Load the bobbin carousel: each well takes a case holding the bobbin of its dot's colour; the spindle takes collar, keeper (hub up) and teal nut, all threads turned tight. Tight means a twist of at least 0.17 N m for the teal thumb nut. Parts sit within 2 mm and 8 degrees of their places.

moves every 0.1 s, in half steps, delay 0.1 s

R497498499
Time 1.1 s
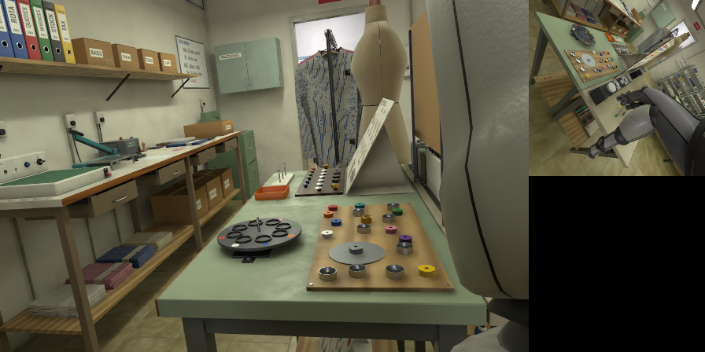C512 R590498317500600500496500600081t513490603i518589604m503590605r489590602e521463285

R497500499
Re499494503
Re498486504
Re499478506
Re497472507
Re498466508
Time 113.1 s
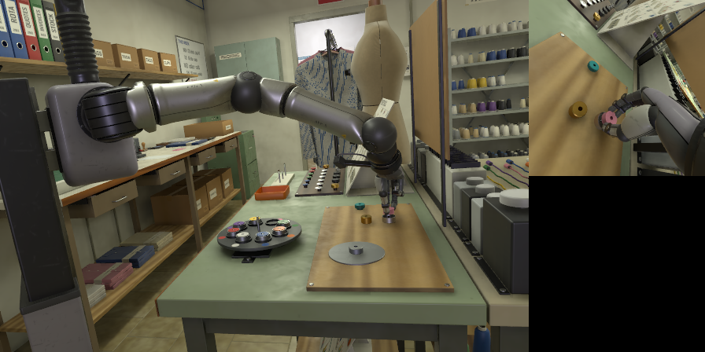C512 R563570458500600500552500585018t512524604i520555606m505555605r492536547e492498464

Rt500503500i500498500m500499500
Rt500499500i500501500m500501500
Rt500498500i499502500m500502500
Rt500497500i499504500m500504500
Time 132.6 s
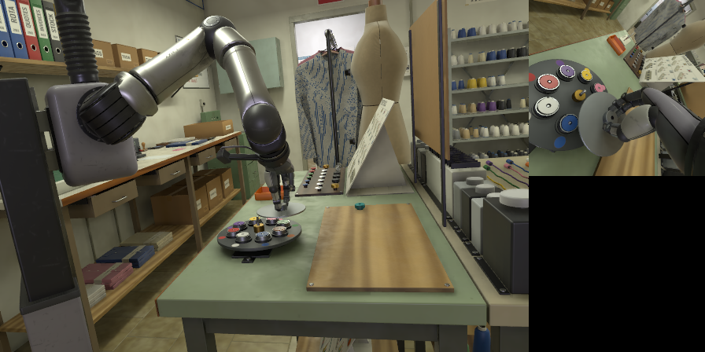C512 R501556445501600500526500596017t512525604i521554605m504555605r492535548e477465474

R445512537501478502500
R464512525500482500500
R480508513500488500500
hold
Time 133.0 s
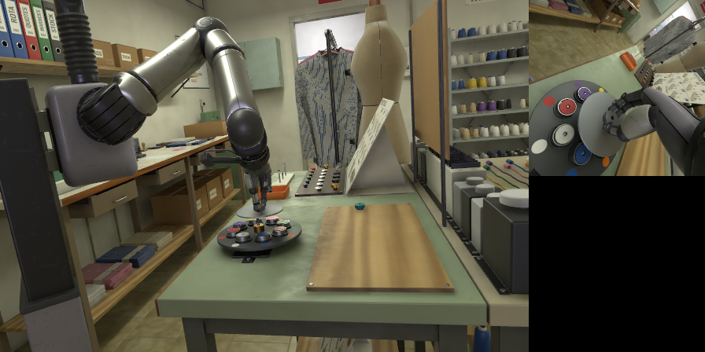C512 R491558452500600500514500599017t512525604i521554605m504555605r491536547e473464479

R495500503
hold
hold
R497506499
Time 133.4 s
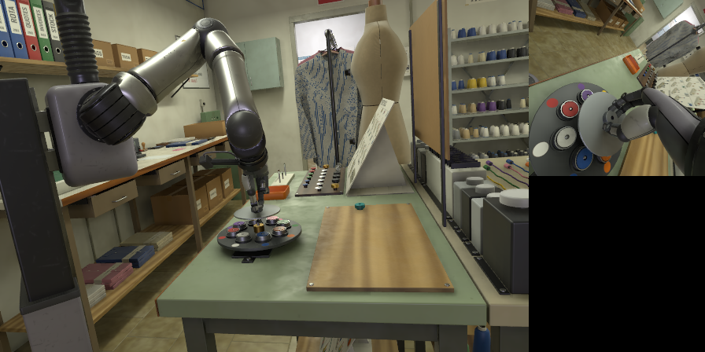C512 R490559453500600500511500599017t512525604i521554605m504555605r491536547e473465480

R496512500
R497516499
R498516501
hold
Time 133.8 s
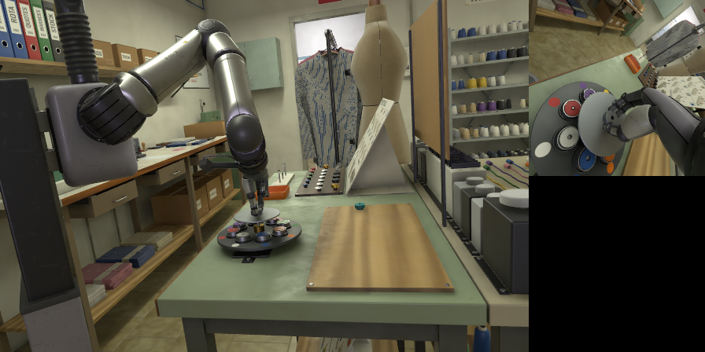C512 R490561452500600500511500599017t512525604i521554605m504555605r491536547e474466479

hold
hold
hold
R498506501
R498512501t501525490r500501500e508514502
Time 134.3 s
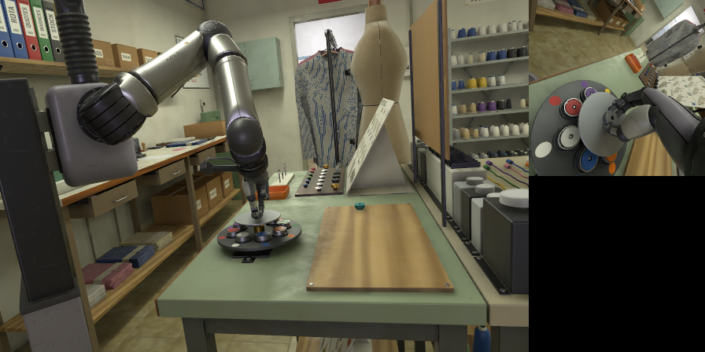C512 R490562453500600500511500599017t512525604i521554605m504555605r491536547e475467479

R498516501
R498516501
R498514501
R498510501t503519493i498491497m500489496
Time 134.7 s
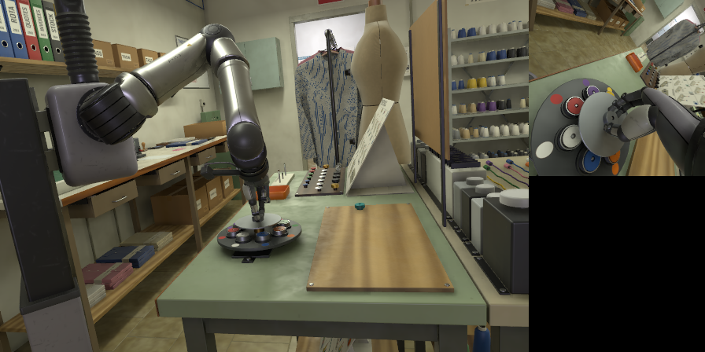C512 R490565453500600500511500599016t510526604i521553605m504555605r491537547e477469479

R498506501t501507498i499497499m500496499
Rt501499500i500501500m500501500
Rt501498500i500502500m500502500
Rt500497500i500503500m500503500
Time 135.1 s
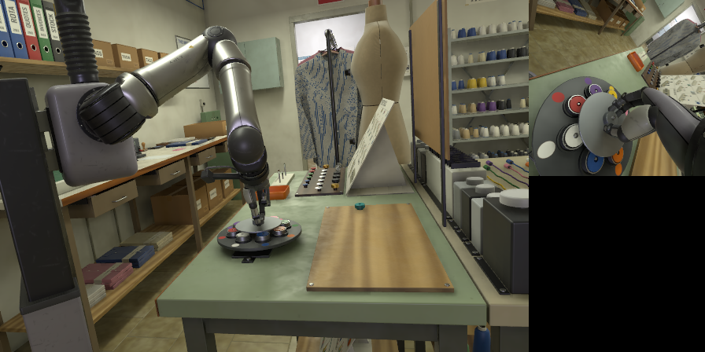C512 R490566452500600500511500599020t510524604i521555605m504557605r491537547e477470478

Rt500497500i500504500m500504500
Rt501492500i500508500m500507500r500499503
Rt502494500i499506500m501504500r501498505
Rr501498505
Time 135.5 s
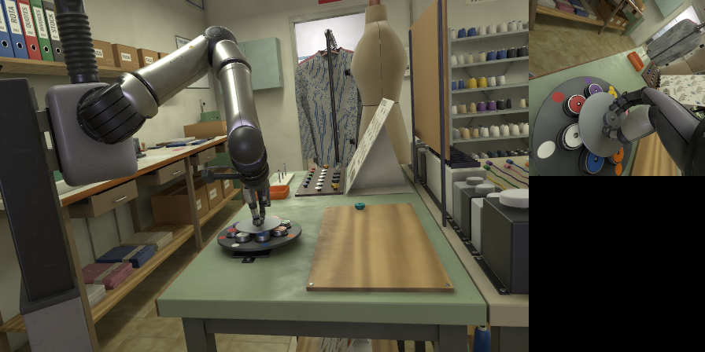C512 R490566452500600500511500599031t511518604i521561605m504563605r491536549e477470478

Rt501498501r500498505
R498496501t501500501
R498488501r500500503
R499476503
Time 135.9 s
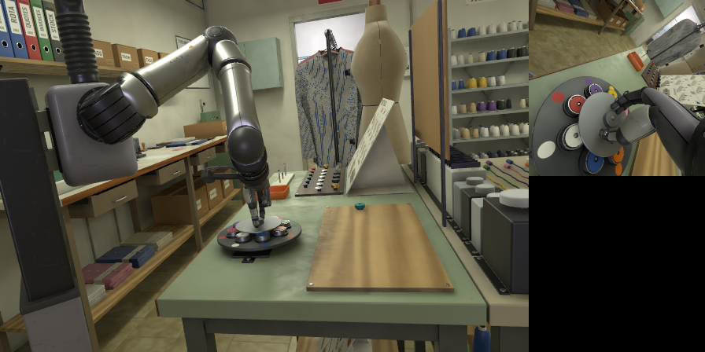C512 R490566452500600500511500599035t512516605i520563605m505563605r491533554e477469478

R516466511
R536462522500502500500e475480516
R566466537e478488518
R589476550500504500500e486500519
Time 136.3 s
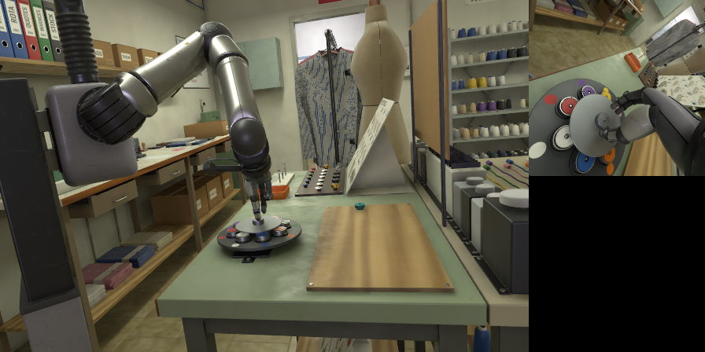C512 R493561454500600500512500599035t512516605i520563605m505563605r492534556e473466480

R612486562e497512514
R627496569500504500500e508522509
R635502575500504500500e520534502
R639510578502506499500e531542492
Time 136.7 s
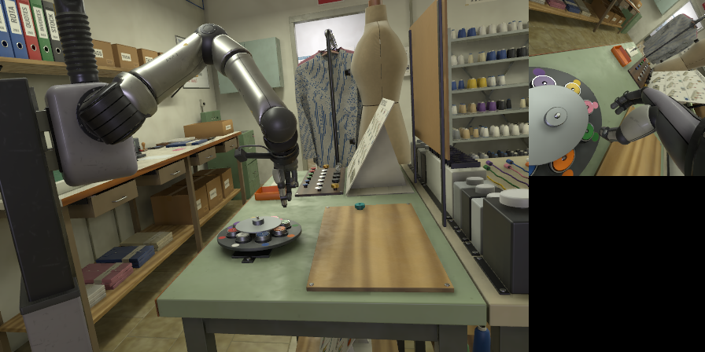C512 R509559462499600500513500599035t512516605i520563605m505563605r492534556e473468482

R640516579502506499500e537554488
R638520576501506497500e543562482
R628524571501506497500e544570479
R612526562e542570473
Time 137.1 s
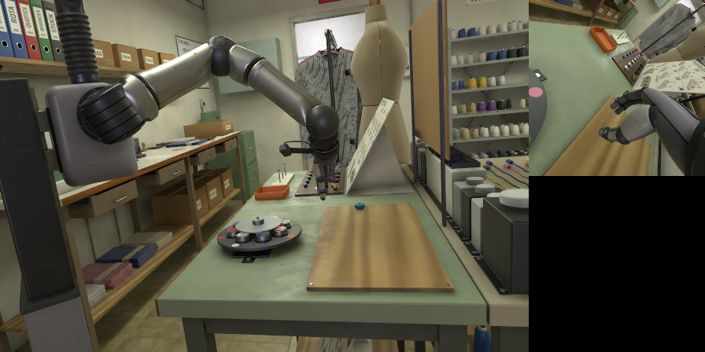C512 R532561475499600500516500599035t512516605i520563605m505563605r492534556e479476481

R591526551501504497500e537566472
R572524539501504497500e531560474
R551520529501504497500
R533514519501504497500
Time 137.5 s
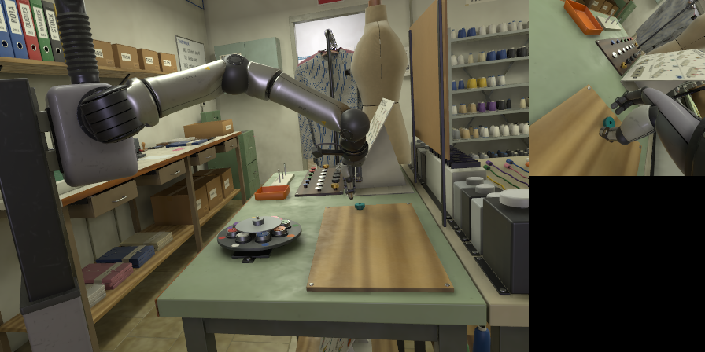C512 R549565484499600500518500598035t512516605i520563605m505563605r492534556e485487476

hold
hold
R501500502
hold
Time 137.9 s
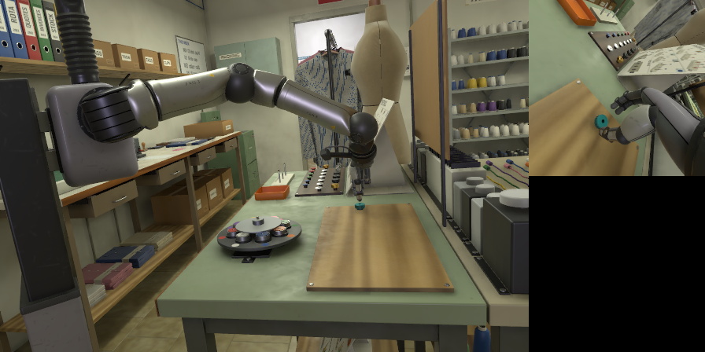C512 R554567486500600500520500598035t512516605i520563605m505563605r492534556e487491474

hold
hold
R497508499
R496518500
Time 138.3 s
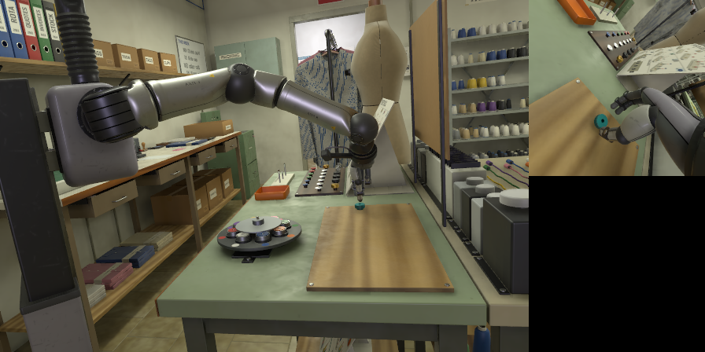C512 R554568486500600500520500598035t512516605i520563605m505563605r492534556e487492474

R496524500
R498526501
R498522501
R498518501t500505500i500497501m500496500
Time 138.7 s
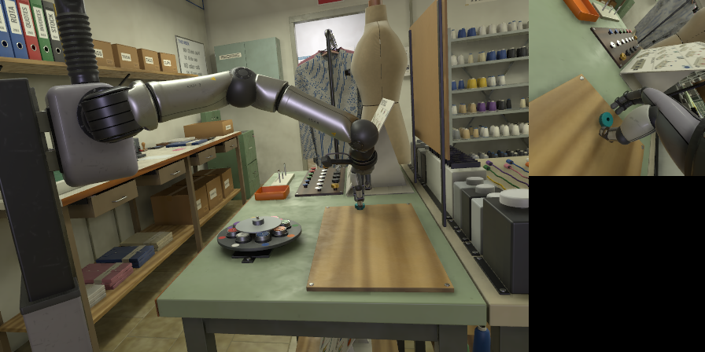C512 R554572486500600500520500598035t512516605i520563605m505563605r492534556e488494474

Rt500512500i500489501m500488500
Ri500489500m500488500
Rt500505500i500493500m500495500
Rt501504499i500497499m500499499
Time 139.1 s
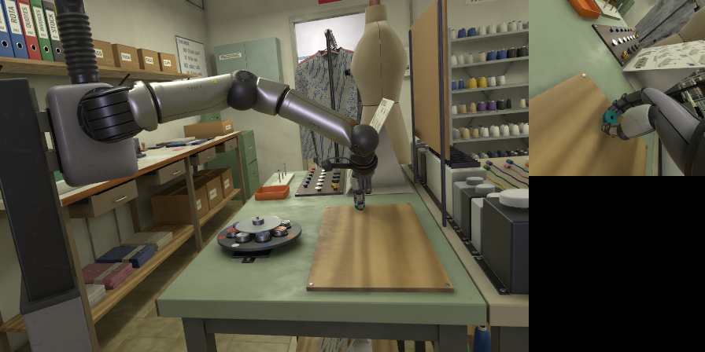C512 R554574486500600500520500598019t512523605i520555606m505555606r492534556e488495473

Rt501511496i499495498m500496497r500500498
Rt502517494i499492497m500493497
Rt502518494m500492497r500500497
Ri498491497
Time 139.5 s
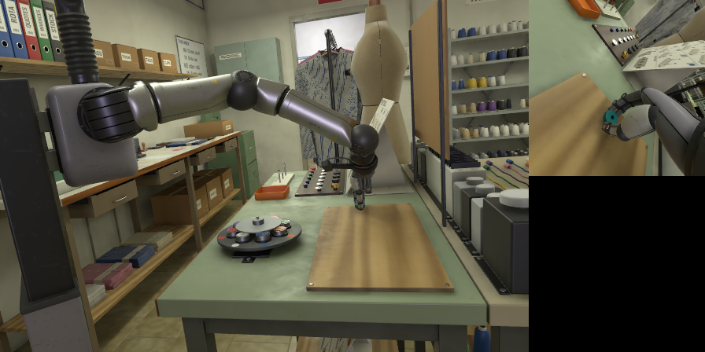C512 R554574486500600500520500598017t513525604i521554605m505555605r492534553e488495473

R496486500m499491497r500500498
R494474499500498500500r500500498
R482458495500484500500r500500498
R467448485500470500500
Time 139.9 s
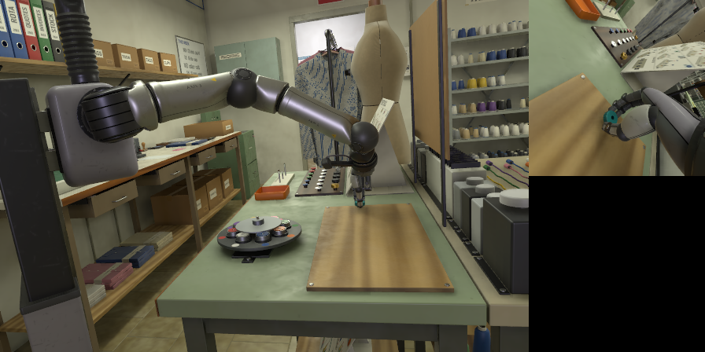C512 R553571486500600500517500598017t513525604i520554605m505554605r492534551e488493473

R452448476500454500500r500500498e492466505
R441454471500444500500e492470505
R434462466500436500500e493474504
R431468466500432500500t501517494r500501498e493476504
